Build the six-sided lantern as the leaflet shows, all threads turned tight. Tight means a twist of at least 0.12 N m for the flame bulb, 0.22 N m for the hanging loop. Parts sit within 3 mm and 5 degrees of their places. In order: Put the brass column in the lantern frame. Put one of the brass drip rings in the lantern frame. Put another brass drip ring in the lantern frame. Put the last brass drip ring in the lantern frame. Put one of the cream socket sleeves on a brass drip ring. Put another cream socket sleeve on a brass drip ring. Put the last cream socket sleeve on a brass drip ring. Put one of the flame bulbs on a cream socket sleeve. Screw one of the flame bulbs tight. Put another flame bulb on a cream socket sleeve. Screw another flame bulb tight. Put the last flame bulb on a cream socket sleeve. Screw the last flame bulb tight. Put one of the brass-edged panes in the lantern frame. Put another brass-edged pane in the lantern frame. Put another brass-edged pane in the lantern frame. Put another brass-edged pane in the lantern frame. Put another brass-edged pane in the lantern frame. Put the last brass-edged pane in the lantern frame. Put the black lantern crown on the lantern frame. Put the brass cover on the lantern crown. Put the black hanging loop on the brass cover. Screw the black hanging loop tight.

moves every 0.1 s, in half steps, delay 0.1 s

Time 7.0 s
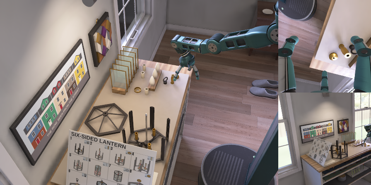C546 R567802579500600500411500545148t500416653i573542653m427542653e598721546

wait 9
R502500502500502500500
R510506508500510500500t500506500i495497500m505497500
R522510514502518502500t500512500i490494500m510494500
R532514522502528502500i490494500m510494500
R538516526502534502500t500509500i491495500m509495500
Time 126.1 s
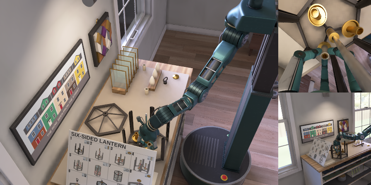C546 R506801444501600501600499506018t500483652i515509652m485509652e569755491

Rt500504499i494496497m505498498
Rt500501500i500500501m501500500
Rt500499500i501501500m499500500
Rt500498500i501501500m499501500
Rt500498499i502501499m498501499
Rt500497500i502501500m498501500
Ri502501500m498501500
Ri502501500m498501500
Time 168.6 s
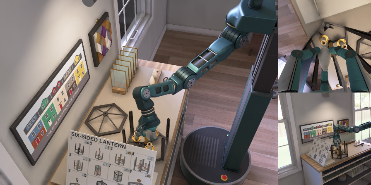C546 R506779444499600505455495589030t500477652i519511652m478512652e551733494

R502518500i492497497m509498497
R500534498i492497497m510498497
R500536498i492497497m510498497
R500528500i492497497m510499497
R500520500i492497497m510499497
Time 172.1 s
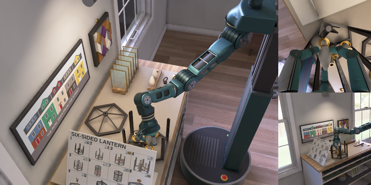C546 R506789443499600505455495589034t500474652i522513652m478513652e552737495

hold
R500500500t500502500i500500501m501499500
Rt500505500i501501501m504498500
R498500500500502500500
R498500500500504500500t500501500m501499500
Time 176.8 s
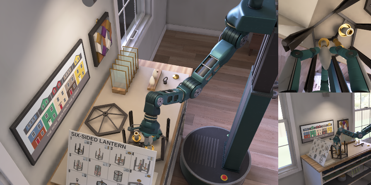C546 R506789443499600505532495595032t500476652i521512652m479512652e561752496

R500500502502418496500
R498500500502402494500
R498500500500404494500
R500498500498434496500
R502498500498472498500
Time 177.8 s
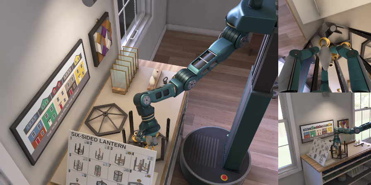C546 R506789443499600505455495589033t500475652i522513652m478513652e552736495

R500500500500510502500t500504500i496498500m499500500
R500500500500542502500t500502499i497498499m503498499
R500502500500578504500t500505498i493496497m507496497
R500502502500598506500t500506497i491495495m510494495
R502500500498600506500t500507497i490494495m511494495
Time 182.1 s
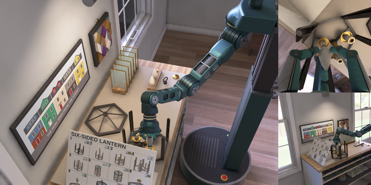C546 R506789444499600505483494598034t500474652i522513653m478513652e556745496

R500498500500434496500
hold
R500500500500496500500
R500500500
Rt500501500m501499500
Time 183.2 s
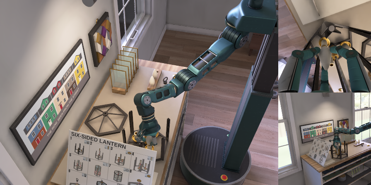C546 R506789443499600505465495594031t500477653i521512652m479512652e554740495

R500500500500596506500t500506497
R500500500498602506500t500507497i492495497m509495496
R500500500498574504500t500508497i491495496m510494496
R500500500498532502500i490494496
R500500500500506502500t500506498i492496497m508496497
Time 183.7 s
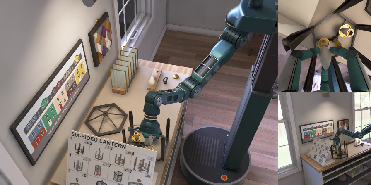C546 R506789443499600505533496594030t500477652i521512652m480511652e561752496

Rt500505498i493496498m507496498
Ri494497498m506496498
Rt500502499i497498499m503498499
Rt500500499i500500499m500500499
R500500500500498500500t500499500i501500500m499500500
Rt500498500i501501500m499501500
R500500502500468498500t500499500
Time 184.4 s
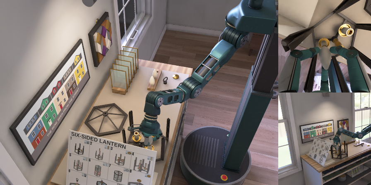C546 R506789443499600505532496595033t500476652i522513652m479512652e561752496

R500500502502426496500
R498500500502404494500
R498500500500402494500
R500500500498424496500
R502498500498462498500
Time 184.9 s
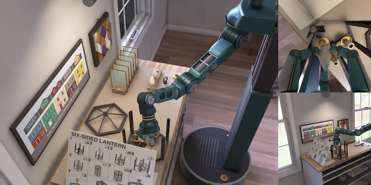C546 R506789444499600505463495593034t500475652i522513652m478513652e553738495

hold
hold
hold
Rt500503500i496498500m503498500
R498500500502504500500
Rt500503501i496498500
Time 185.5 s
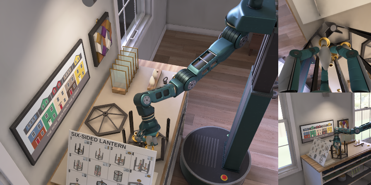C546 R506789443499600505455495589032t500476652i522513653m479512652e552736495

R500500500500510500500t500501500i498499499m502499499
R500502500500542502500t500504498i493496497m507496497
R500502502500576504500t500507496i489494494m511494495
R500502500498596506500t500508496
R500500500498600506500
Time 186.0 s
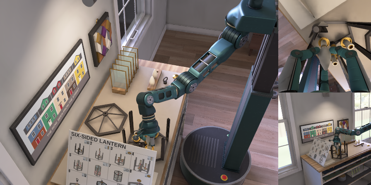C546 R506789444499600506493494600030t500477652i520512652m480512652e558748496

R502500500498568504500i491495496
R500500500500526502500
hold
R500500500500500502500
hold
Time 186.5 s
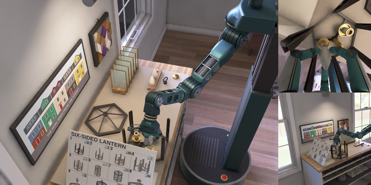C546 R506789444499600505533495594029t500477652i520512652m480511652e561752496

hold
Rt500506498i492496497m507495497
Rt500502499i497498499m503498499
R500500500500498500500t500499500i501500500m499500500
R500500500500490500500t500499500
R500500500502456498500t500499500i501501500m499501500
R500500500502418496500
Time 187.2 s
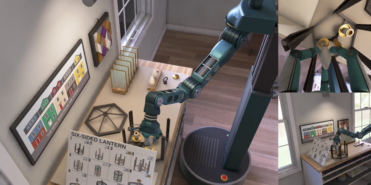C546 R506789443499600505526496597033t500475652i522512652m479512652e560751496

R500500500500402494500
R500500500500404494500
R500498500500436496500
R500498500500474498500
hold
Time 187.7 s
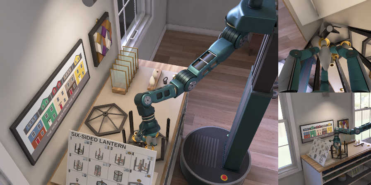C546 R506789443499600505455495589034t500475652i522513653m478513652e552736495

hold
hold
Ri499500499
Rt500503501i496498500m503498501
R500500500500502500500
R500500500500504500500t500504500i501500500m501500500
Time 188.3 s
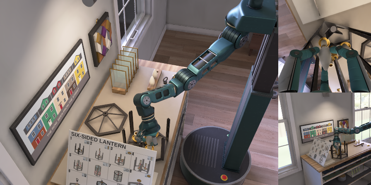C546 R506789443499600505455495589032t500476653i521512653m479512653e552736495

Rt500502499i497498498m503498498
R500502502500518502500t500505497i493496496m508496496
R498502502500554504500i491495496m509495496
R500502500500584504500t500506498
R500500500498600506500t500506498i492495497m509495497
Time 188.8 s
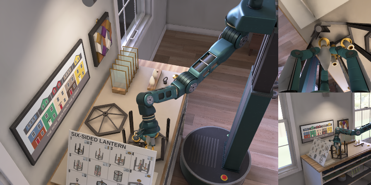C546 R506789443499600506499494600030t500477652i520512652m480512652e557746496

R500500500498592506500t500507497i491495496m510494496
R500500500498554504500t500508497i490494496
Rt500507497i491495496m509495496
R500500500500502500500t500505498i493496497m507496497
hold
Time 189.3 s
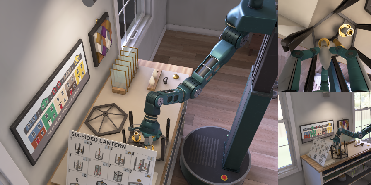C546 R506789443499600505533496594030t500477652i520512652m480512652e561753496

hold
Rt500503499i496497499m504497499
Rt500501500i499499500m501499500
R500500500500498500500t500499500i501500500m499500500
R500500500500490500500t500499500i501501500m499501500
R500502502502456498500t500498500m499501500
R500502502502418496500
R500500500500402494500
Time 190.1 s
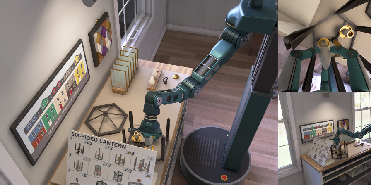C546 R506790444499600506511494599034t500475652i522513652m478512652e558748496

R498498500500404494500
R500498500500436496500
R502498500500474498500
hold
hold
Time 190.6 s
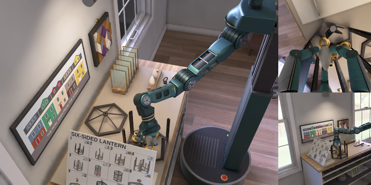C546 R506789443499600505455495589035t500474652i522513652m478513652e552736495

R498500500t500502500m501499500
R498500500500502500500t500505500m504498500
R500500500500504500500
R500500500500510502500t500501500m501499500
R498500502500542504500t500503498i495497498m505497497
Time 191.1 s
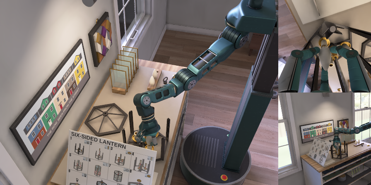C546 R506789443499600505458495591032t500477653i523513652m479512653e553737495

R498502502498578504500t500507496i491495496m509495495
R500502500498598506500t500508496i490494496m510494495
R500500500498600506500t500509497
R500500498498566504500t500509497m510494496
hold
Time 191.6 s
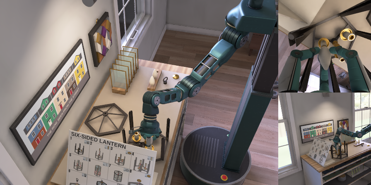C546 R506789444499600505531496595030t500477652i520512652m480511652e561752497

R500500500500504500500t500506498i495497498m506496498
hold
hold
Rt500505498i496497498m505496498
Rt500502499i498499499m502499499
R500500500500498500500t500499500i501500500m499500500
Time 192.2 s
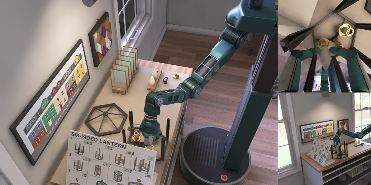C546 R506789444499600505533496594031t500476652i521512652m480512652e561753497

R500500500500490500500t500499500m499501500
R500500500502456498500t500498500i502501500m498501500
R500500500502418496500
R500500500502402494500
R498500500500404494500
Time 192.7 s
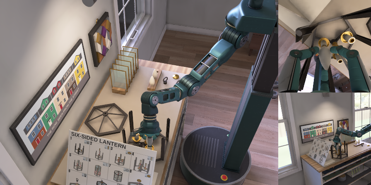C546 R506790444499600506482494598035t500474653i523513652m478513652e556744496

R500498500498436496500
R502498500498474498500
hold
Rm499500500
Rt500502500m501499500
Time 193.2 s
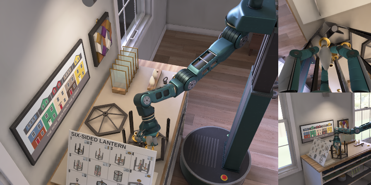C546 R507789443499600505455495589036t500474653i523513652m477513652e552736495

Rt500505500i497498500m504498500
R498500502502502500500t500505500
R498500502502504500500t500505500m504498500
R500500500500506502500t500502499i499499500m502499499
R498502500500534502500t500506497i495497498m506496497
R498502502500572504500t500509496i490494496m510494495
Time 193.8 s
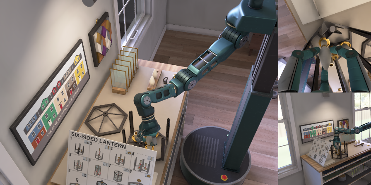C546 R506789443499600505460495591032t500477653i522513652m479512653e554740495

R500502502498596506500i490494495m511494495
R500500502498602506500t500509496
R500500500498574504500
R500500500498534502500
hold
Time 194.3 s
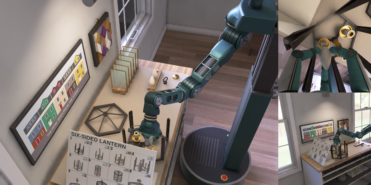C546 R506790443499600505532496595029t500478652i521512652m480511652e561753497

hold
R500500500502498500500t500508497i492495496m509495496
Rt500504499i496498499m504498499
R500500502t500499500i501500500m499500500
R500500502500492500500t500499500
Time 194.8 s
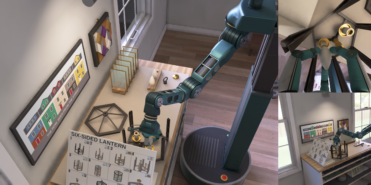C546 R506789443499600505533495594030t500477653i521512652m480512652e561752496

R500500502500456498500t500498500i501501500m499501500
R500500502502418496500m499501500
R498500500500400494500
R498500500500402494500
R500498500498434496500i499500500
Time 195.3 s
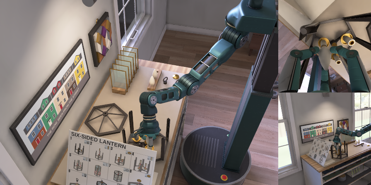C546 R506790444499600506474494596034t500475653i522513652m478513652e554740495

R502498500498474498500
hold
hold
Rt500502500i501500500m501499500
R500500500502504500500t500506500m504498500
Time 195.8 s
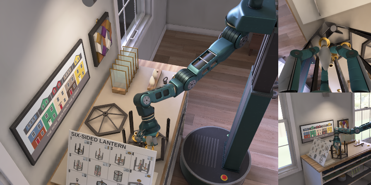C546 R506790443499600505455496589034t500475653i522513652m478513652e552736495

hold
R500500500500510502500t500501499m501500500
R498500502500542504500t500503498i495497499m504498498
R498502502500576504500t500507497i491495497m509495496
R498502500498598506500t500510496i488493495m511494495
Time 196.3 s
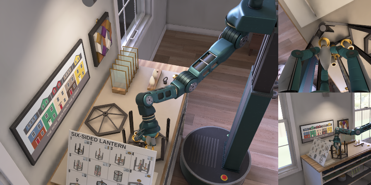C546 R506790443499600506484494599031t500477653i521512652m480512652e556745496

R500500500498600506500i490494496
R500500500498568504500i491495496
hold
Rt500507497i494496497m506496497
hold
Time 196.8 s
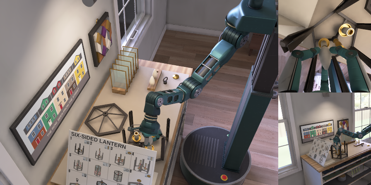C546 R506790443499600505533496594030t500477652i521512652m480512652e561753496

Rt500505498i495497498m505497498
Rt500502499i498499499m502499499
Rt500499500i501500500m500500501
Rt500499500m499501500
R500500500500494500500t500498500i501501500m499501500
R500500500502460498500t500499500
R500500502502420496500
R500500500500402494500
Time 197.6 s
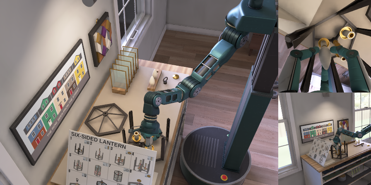C546 R506790444499600506503494600034t500475653i523513652m478512652e558749496

R498500500500402494500i499500500
R500498500500432496500
R502498500498470498500
hold
hold
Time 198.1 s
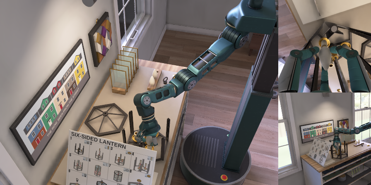C546 R506789443499600505454495589034t500475653i522513652m478513652e553737495

R498500502500502500500t500502499i501500500
R498500500502504500500t500506499m503498500
Rt500505500
R500500500500510500500t500499500
R498500502500542502500t500502499i496498499m503498499
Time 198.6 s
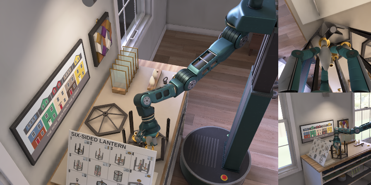C546 R506789443499600505458495591033t500477653i523513652m479512653e553737495

R498502502500578506500t500505497i492495497m507496496
R500502500498598506500t500508497i491495497m507496496
R502502500498600506500t500508497i492496497m508495496
R500500498498566504500t500509496i492495496m509495496
hold
